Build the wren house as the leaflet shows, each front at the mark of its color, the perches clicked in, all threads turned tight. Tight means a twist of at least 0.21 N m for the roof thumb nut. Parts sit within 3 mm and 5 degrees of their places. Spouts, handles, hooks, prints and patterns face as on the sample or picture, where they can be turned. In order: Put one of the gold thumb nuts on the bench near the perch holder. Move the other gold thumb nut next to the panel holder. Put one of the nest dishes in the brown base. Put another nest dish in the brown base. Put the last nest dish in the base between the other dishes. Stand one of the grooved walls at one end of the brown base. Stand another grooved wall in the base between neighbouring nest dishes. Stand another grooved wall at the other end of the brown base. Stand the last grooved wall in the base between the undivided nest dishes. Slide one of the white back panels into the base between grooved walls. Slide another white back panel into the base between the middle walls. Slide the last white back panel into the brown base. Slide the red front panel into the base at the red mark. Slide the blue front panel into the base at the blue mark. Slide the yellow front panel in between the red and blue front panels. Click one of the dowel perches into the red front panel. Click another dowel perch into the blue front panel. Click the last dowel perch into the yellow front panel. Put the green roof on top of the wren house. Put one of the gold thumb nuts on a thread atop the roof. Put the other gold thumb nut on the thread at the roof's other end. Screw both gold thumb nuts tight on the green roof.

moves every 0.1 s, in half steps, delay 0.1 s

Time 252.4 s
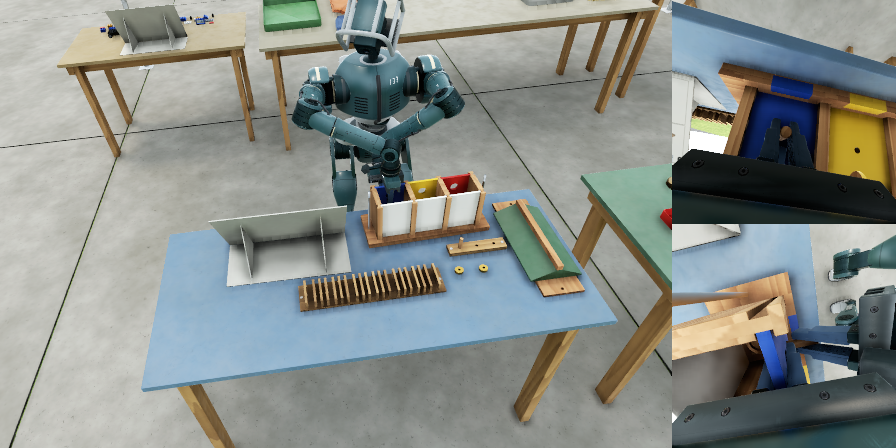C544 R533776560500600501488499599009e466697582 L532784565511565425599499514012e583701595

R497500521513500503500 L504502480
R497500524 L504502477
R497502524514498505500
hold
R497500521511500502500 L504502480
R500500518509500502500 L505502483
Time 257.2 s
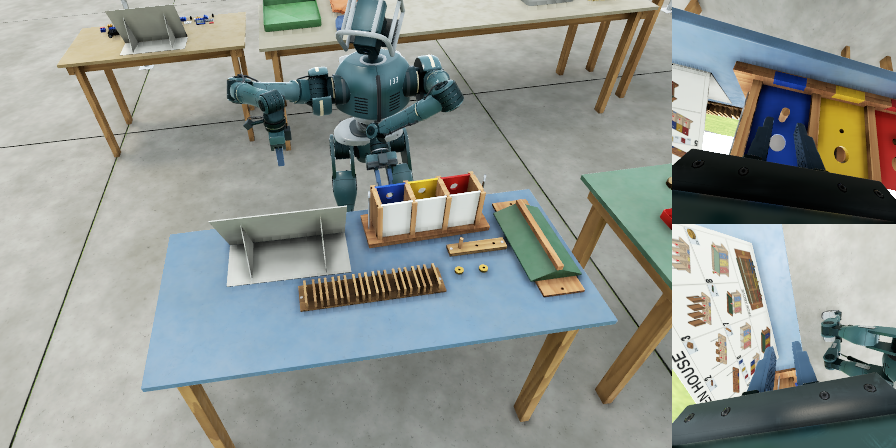C544 R442726558501600499487501599024e405693620 L531775574512564424599499514030e582696596

hold
R501496498 L500496500
R501484498e500482500 L500484500e502482501
R500468500e500468500 L500466500e502466501
R502454501e501460498 L500454500e504456501
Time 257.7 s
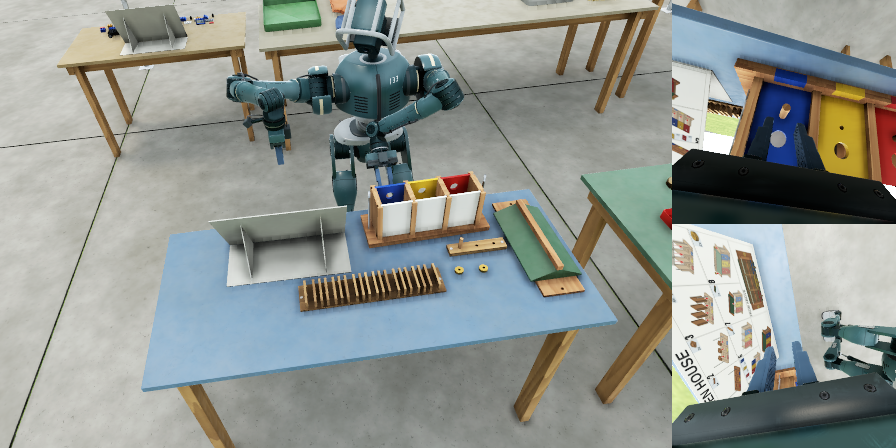C544 R442722558501600499487501599024e406689620 L531771574512564424599499514030e583692596

R500456500e501460498 L500456500e504458501
R500462500e500462500 L500462500e502460501
R500468500e500466500 L500466500e500464500
R500466500e500466500 L500466500e500464500
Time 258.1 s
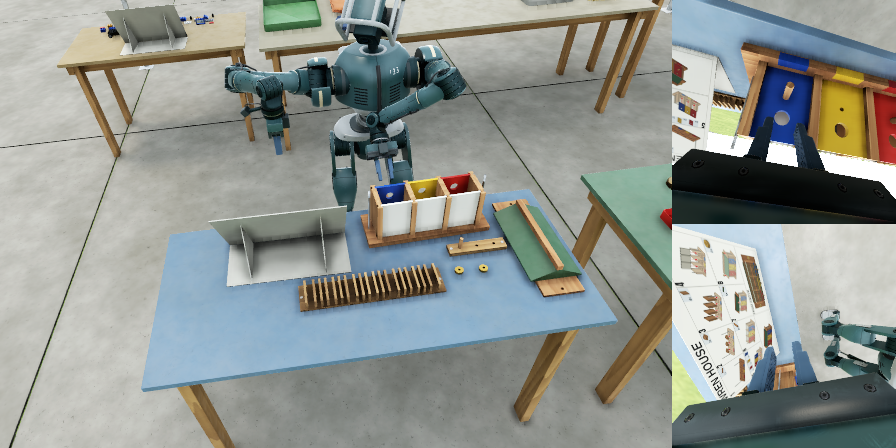C544 R442713558501600499487501599024e406680620 L531762574512564424599499514030e583683596

R500464500e500464500 L500464500e501464498
R500466500e498464499 L500466500e501466498
R500476500e496466502 L500476500e497470497
hold
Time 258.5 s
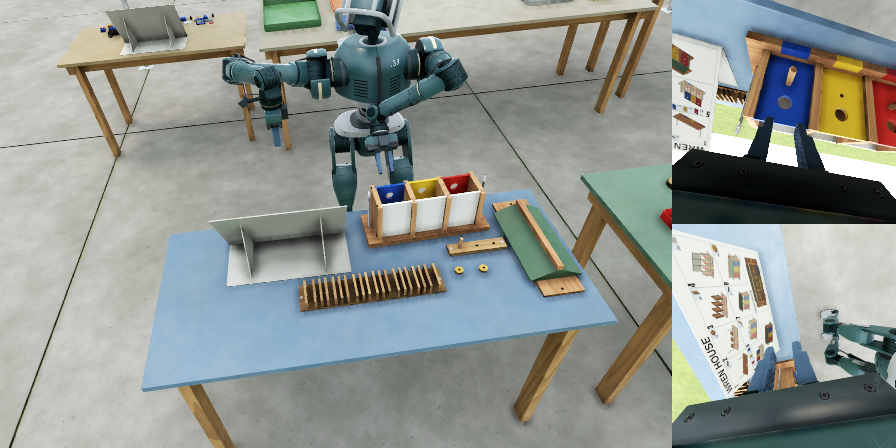C544 R442706558500600499486501599024e406673620 L531755574512564424599499514030e583675596

hold
hold
hold
hold
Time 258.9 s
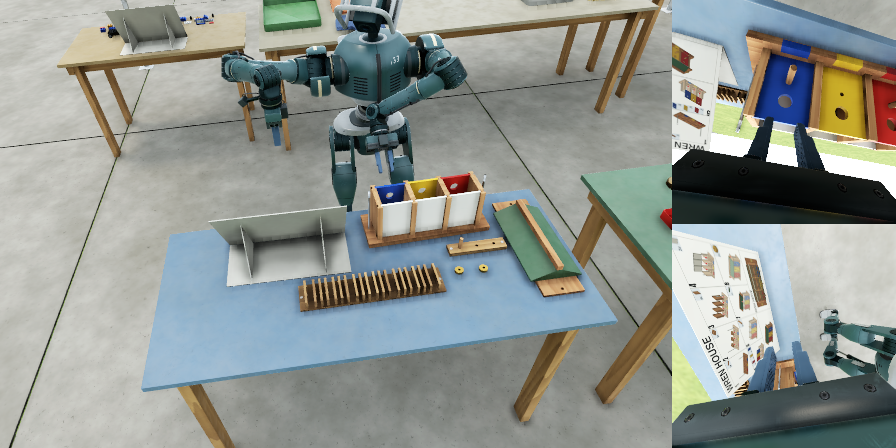C544 R442706558501600499487501599024e405672620 L531755574512564424599499514030e582675596

hold
B499503497
B499508494
B498513490
B497517486
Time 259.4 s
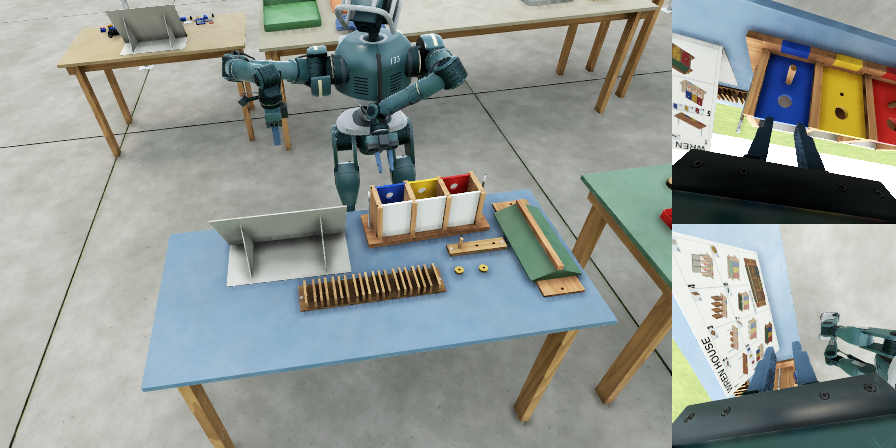C544 R443706560501600499488501599024e408672623 L532755575511564424599499513030e584675596

B496521482
B496525479
B496528476
B496531474
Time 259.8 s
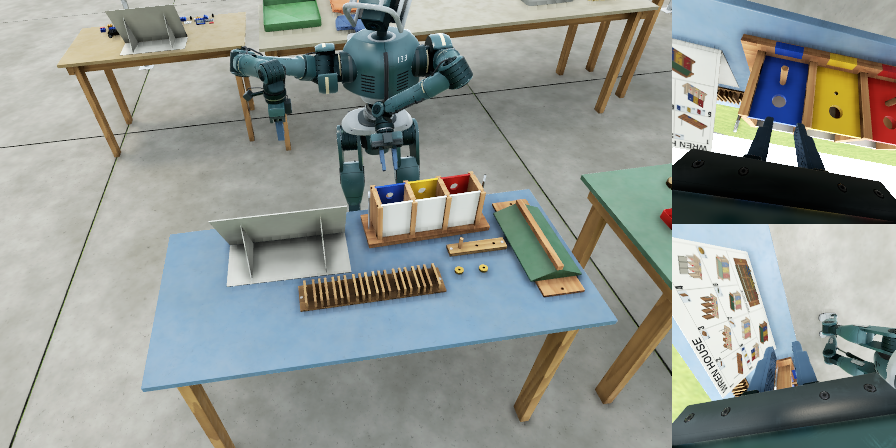C544 R446706567501600499494501600024e415672633 L535755577506564424600499507030e589675595

B495534472
B494536471
B494537470
B495536470
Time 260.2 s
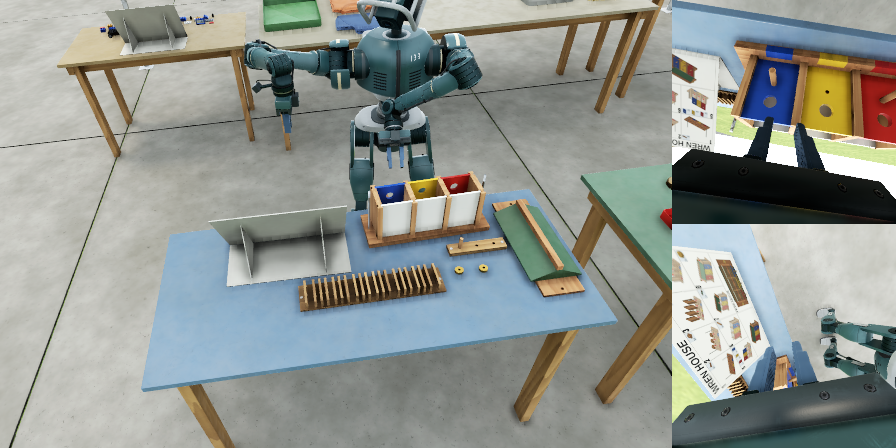C544 R451706577500600499501501600024e424672644 L541755580501564424600499500030e595675594

B495537469
B495536469
B495535471
B495533473
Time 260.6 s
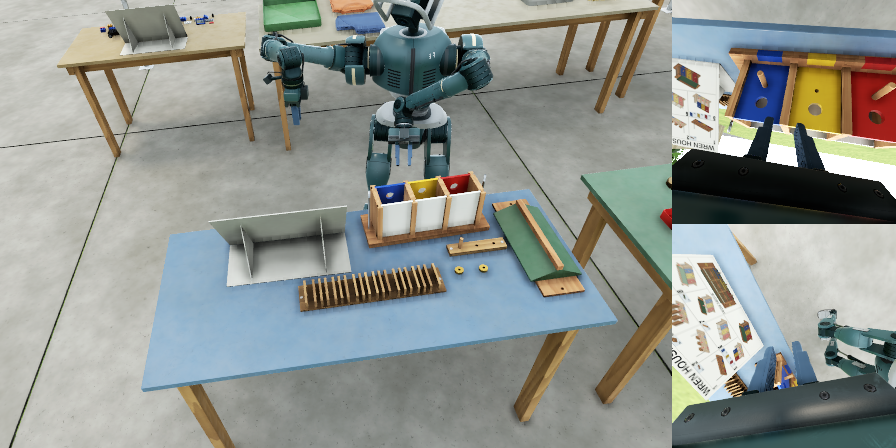C544 R458706590500600499512501599024e440672660 L548755583492564424599499489030e605675591

B495530475
B496527477
B496523480
B497519484
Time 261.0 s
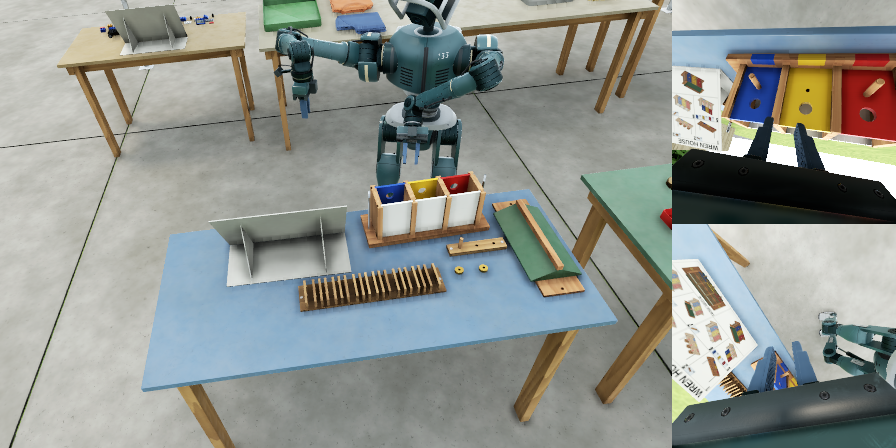C544 R465706598500600499519501598024e451672669 L554755585487564425598499482030e610675589

B498515488
B498511491
B499506495
hold
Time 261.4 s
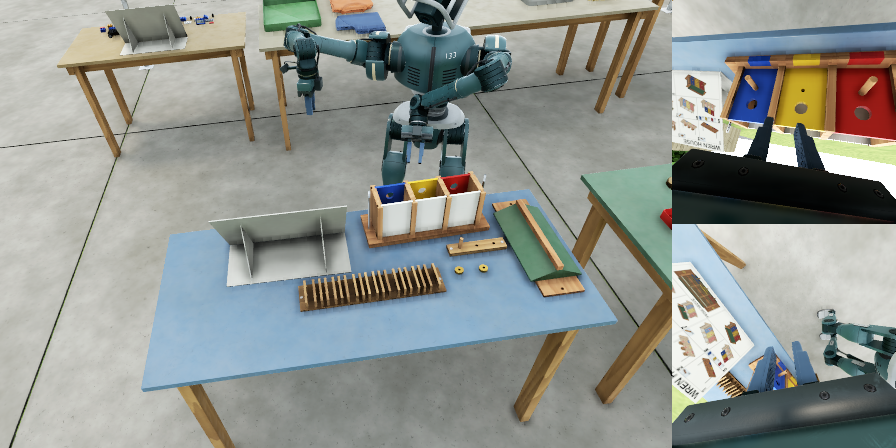C544 R468706602500600499522501597024e456672673 L557755586484564425598499478030e613675588

hold
hold
hold
hold
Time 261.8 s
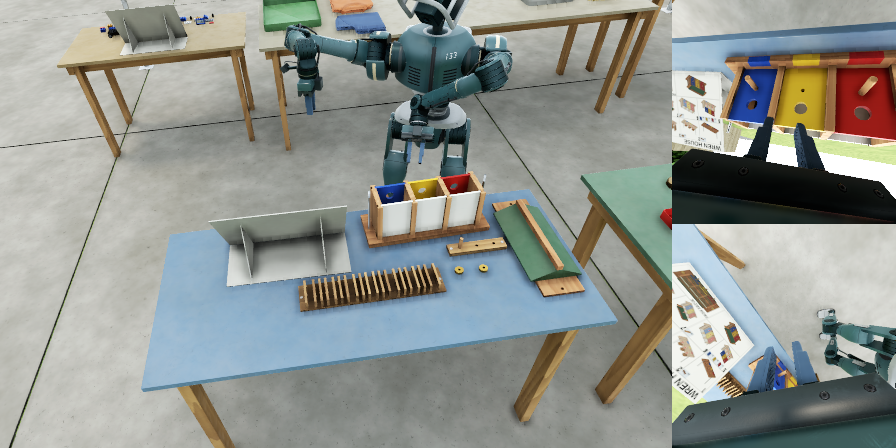C544 R468706602500600499522501597024e456672673 L557755586484564425598499478030e613675588

L501482498
L502466494502498501500
L510466482511488509500
L519478466520478517500
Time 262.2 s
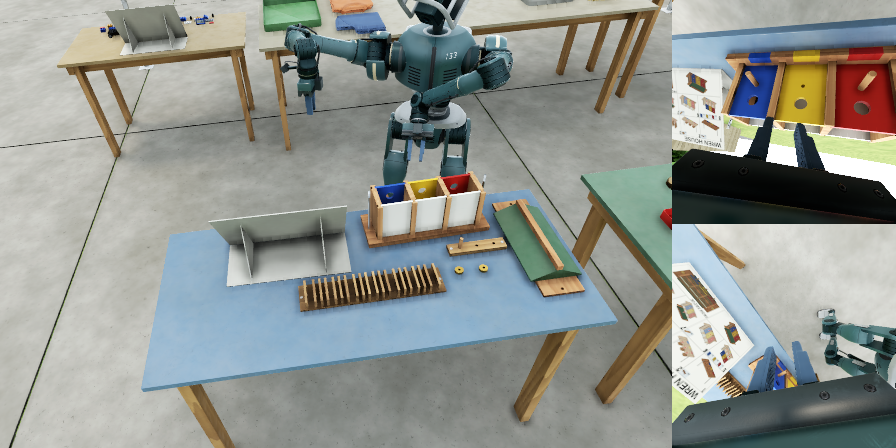C544 R468706602500600499522501597024e456672673 L557750585484565426598501480030e617672587

L524490452527472524500
L525500447530468526500
L528504447530466526500
L525504450529468528500
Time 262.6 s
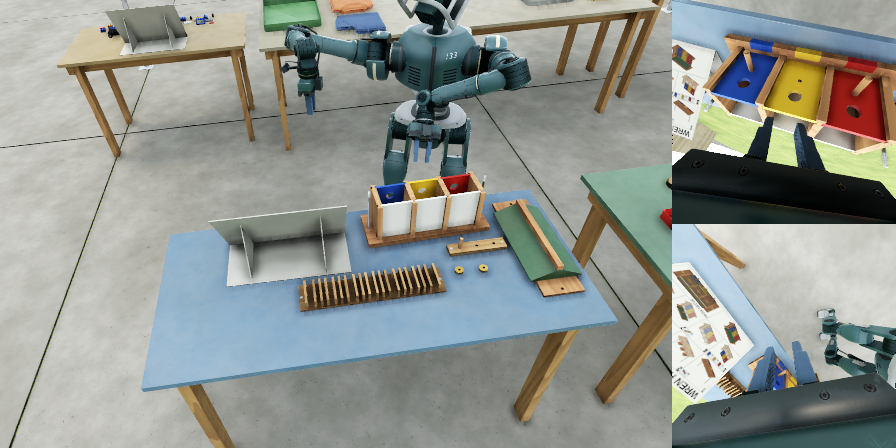C544 R468706602500600499522501597024e456672673 L562748576487575436598518501030e631674584

L525502447529466528500
L525504447530468526500
L525504447530468526500
L525502450530466526500
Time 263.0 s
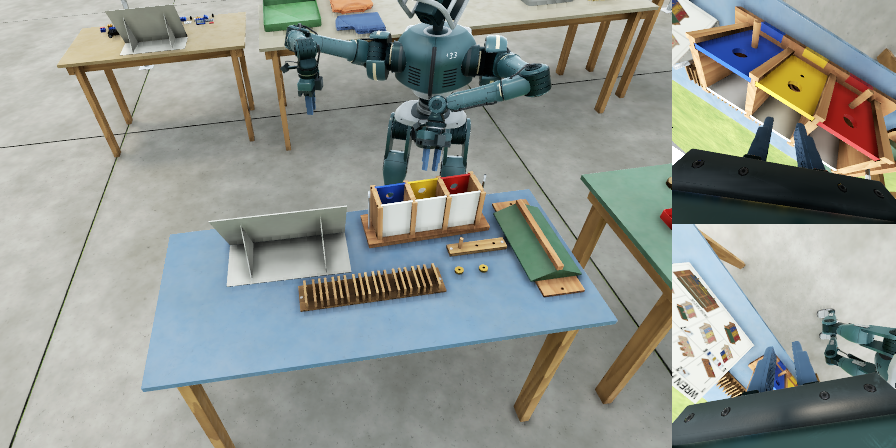C544 R468706602500600499522501597024e456672673 L568749563483586453587536534030e651681582

L525502447530466526500
L524502449529468528500
L522500450529468528500
L522500448530466526500
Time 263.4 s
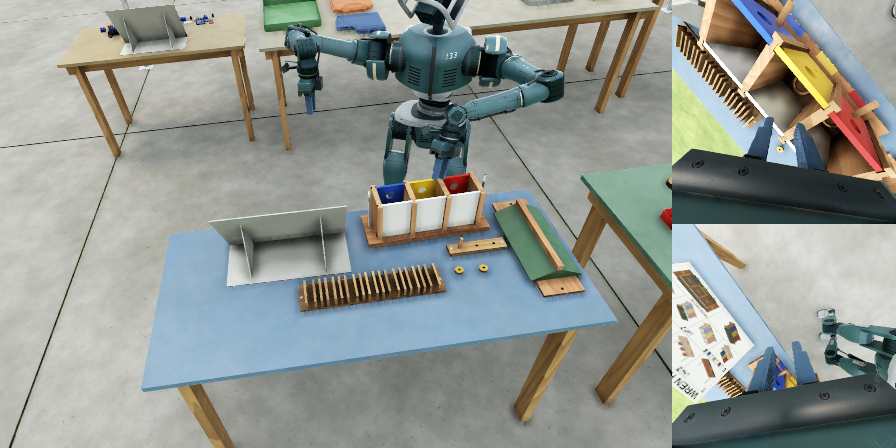C544 R468706602500600499522501597024e456672673 L573749552475591468566541563030e662687584

L522500448530468526500
L522500448529468528500
L522500448529468528500
L521500446530466526500
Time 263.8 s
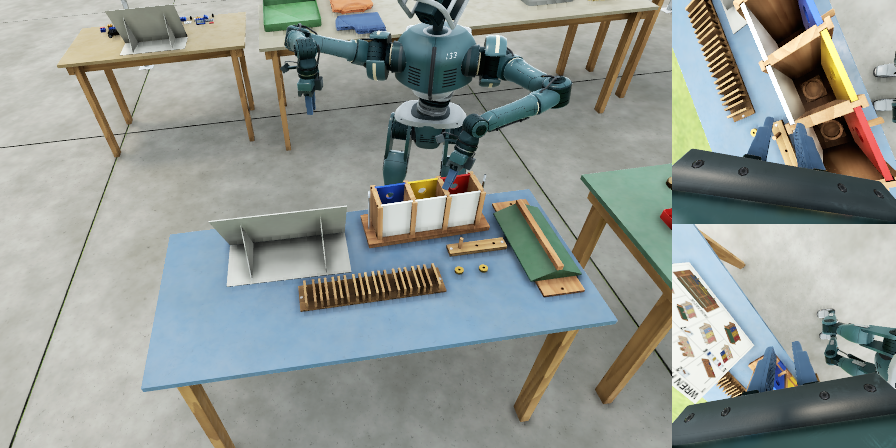C544 R468706602500600499522501597024e456672673 L578749540462590481539535585030e667693585

L521498446530466526500
L521498446530468526500
L521504449529468525500
L518512452527468527500
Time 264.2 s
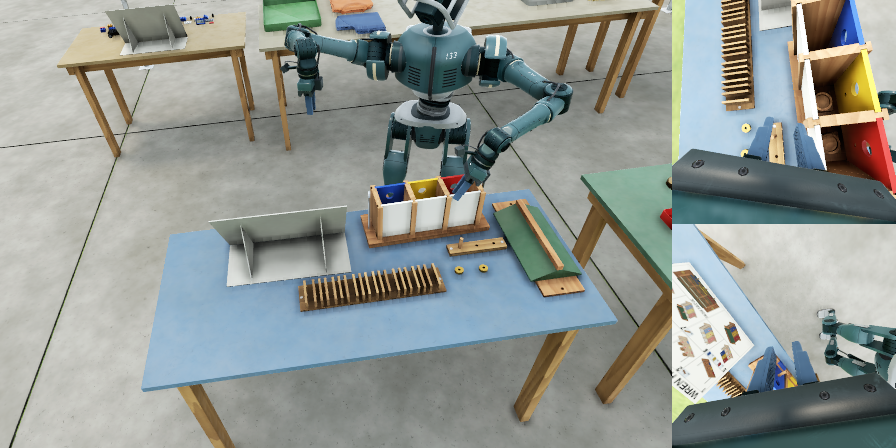C544 R468706602500600499522501597024e456672673 L583749528447584490510518598030e667699585

L514528459524470524500
L512546468521476518500
L507566477512488511500
L506586484
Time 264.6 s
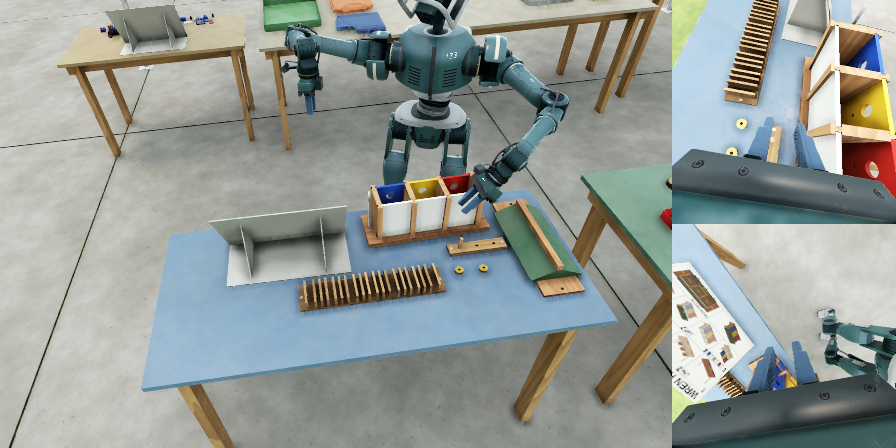C544 R468706602500600499522501597024e456672673 L586756520436576493488500599030e665708585

L504604493
L500610497
L500606500
L500594500
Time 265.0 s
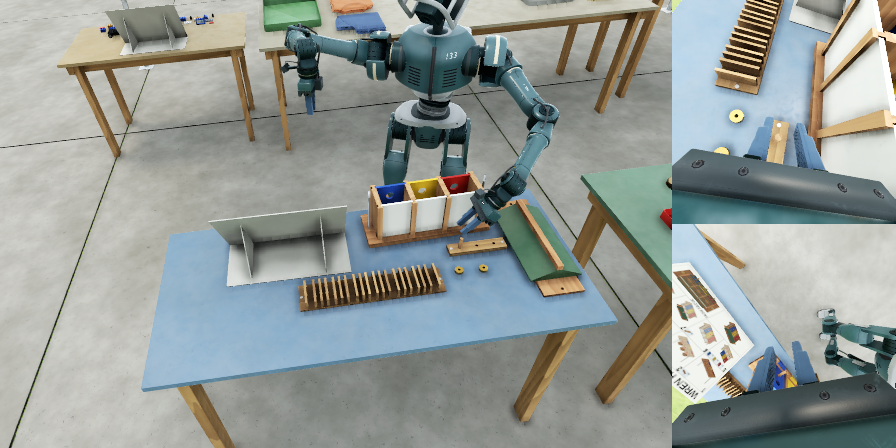C544 R468706602500600499522501597024e456672673 L587779518435576493488499599030e658720585

L500568500
L500542500
L500520500
L500508500
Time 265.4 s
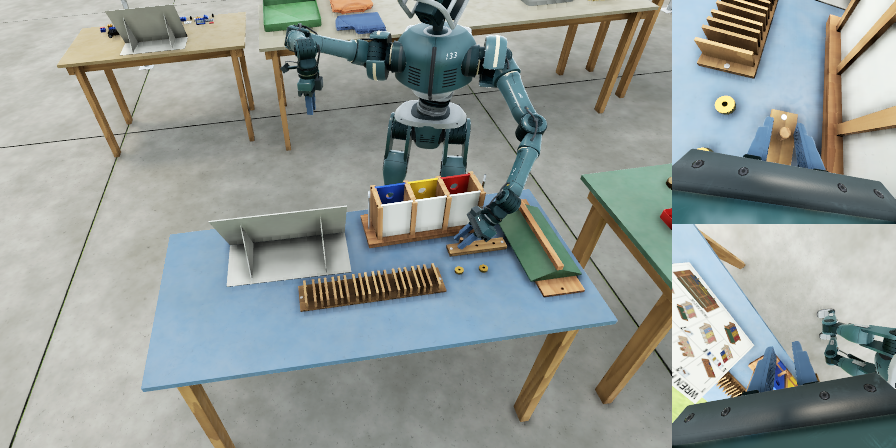C544 R468706602500600499522501597024e456672673 L587792518435576493488500599030e654726586

L500502500
hold
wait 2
L500500500500500500470
hold
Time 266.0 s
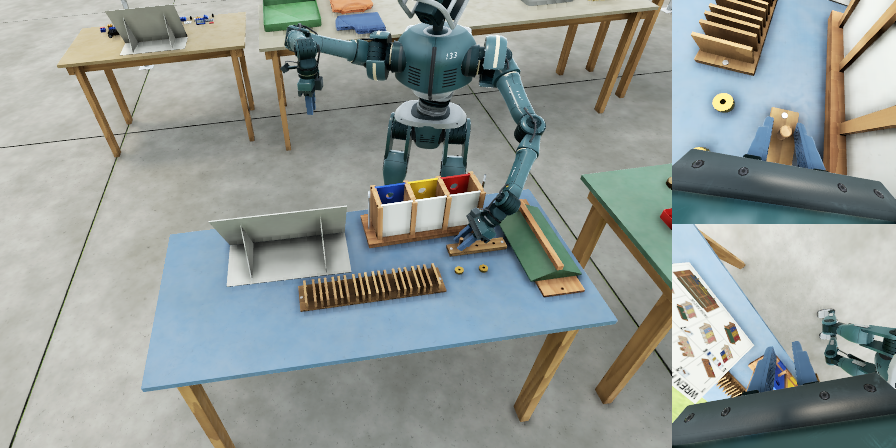C544 R468706602500600499522501597024e456672673 L587793518435576492488500599030e654726586

hold
hold
hold
hold
